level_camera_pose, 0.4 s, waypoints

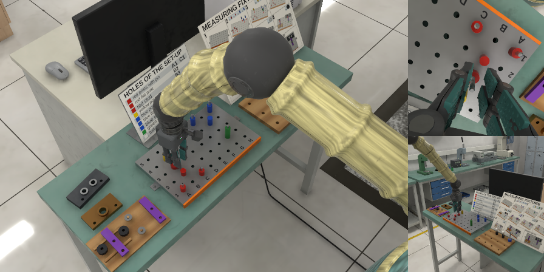R -114 1127 793, 0 100 0, -50 0 -86, 20. Camera 1212, -2 79 61, 100 3 0
R472782448500600500450500414020

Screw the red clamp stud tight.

R472782451500600500527500404020
